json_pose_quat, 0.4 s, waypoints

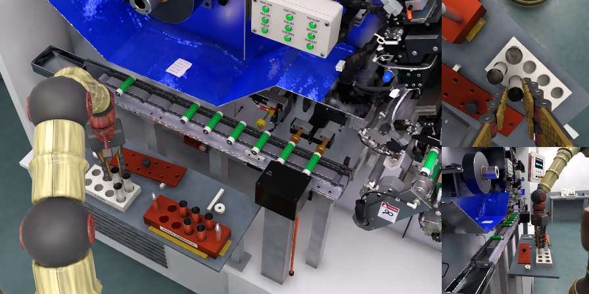R 423 508 87, -1 -1 -100, -88 47 0, 23. Base. Camera -29 -457 1428, 42 47 -78, 73 -68 -2
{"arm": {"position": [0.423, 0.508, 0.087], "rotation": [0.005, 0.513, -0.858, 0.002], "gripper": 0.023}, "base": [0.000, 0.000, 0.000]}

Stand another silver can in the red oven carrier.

{"arm": {"position": [0.424, 0.501, 0.179], "rotation": [0.004, 0.513, -0.858, 0.002], "gripper": 0.019}}
